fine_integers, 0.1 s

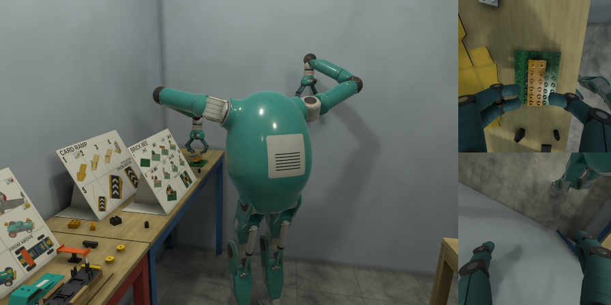R 294 -414 381, 0 1 -100, 0 100 1, 126, tips 0 -75 146, 12 74 147, -12 74 147. L 456 214 65, 1 1 -100, -57 -82 -2, 38, tips 0 28 129, 12 -27 130, -12 -27 130. Base. Camera -1367 690 568, 91 -34 -26, -35 -94 2
29356,-41394,38127,10,-31399,-174,12610,0,-7489,14559,1152,7363,14674,-1151,7363,14674,45593,21432,6517,-29863,9274,-102,3775,0,2801,12945,1152,-2683,13033,-1151,-2684,13032,0,0,0

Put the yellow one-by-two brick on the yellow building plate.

29356,-41397,38118,8,-31399,-176,12610,0,-7487,14559,1151,7360,14675,-1152,7360,14675,45592,21432,7317,-29866,9274,-86,3787,0,2792,12948,1152,-2662,13043,-1152,-2663,13042,-7,6,2
